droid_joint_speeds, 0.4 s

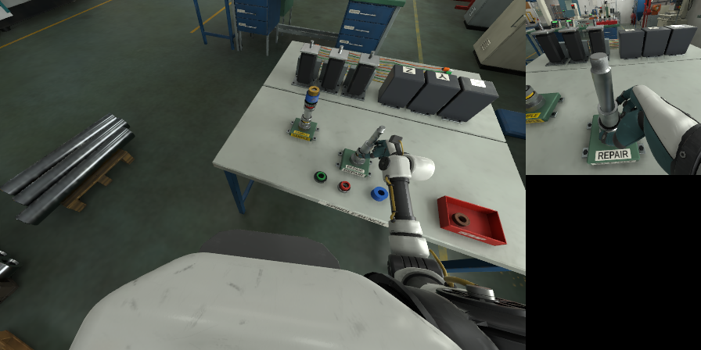R joints 11 29 89 34 -46 46, 567 -375 104, 40 51 -76, 82 -57 4, 37, tips 18 12 125, 15 84 126, 6 44 70, -10 40 64, -21 39 58. Torso joints 457. Base. Camera 57 3 693, 50 6 -86, 11 -99 0

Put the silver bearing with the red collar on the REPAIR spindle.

[-0.13, 0.27, 0.12, 0.22, -0.03, 0.11, 0.54, 0.004, 0.005, -0.001, 0.000, -0.008, 0.000, 0.000, -0.001, 0.004, 0.001, -0.001, 0.006, 0.000, 0.000, 0.000, 0.001, 0.000, 0.000, -0.002]
